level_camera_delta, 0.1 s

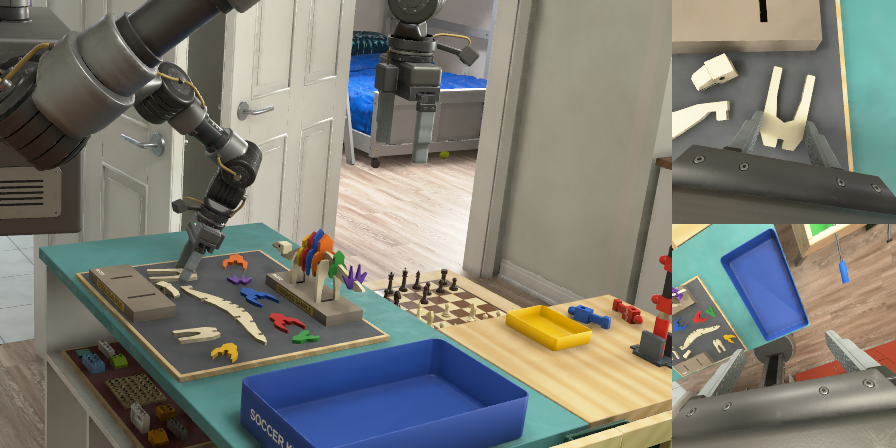R 121 314 1386, 0 100 0, 38 0 -93, 110. L -272 790 2052, -41 90 -13, -29 0 96, 57. Camera 1577, 3 30 95, 100 -9 0

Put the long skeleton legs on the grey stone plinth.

R500500501 L499493498499502498489
